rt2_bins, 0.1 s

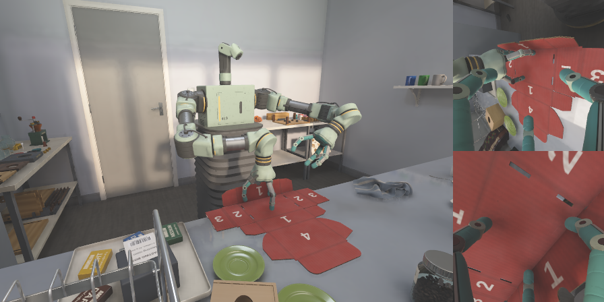R 492 -51 809, -1 0 -100, -100 0 1, 115, tips 0 -66 147, 57 33 147, -57 33 147. L 515 132 956, -16 -69 -71, -48 68 -56, 100, tips 0 58 147, 50 -29 147, -50 -29 147. Base. Camera 1175 -491 1238, -88 38 -27, 40 92 -2

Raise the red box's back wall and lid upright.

0 128 128 128 128 128 128 49 128 128 128 128 128 128 128 128 128 133 130 128 122 138 137 74 128 128 128 128 128 128 128 128 128 128 128 128
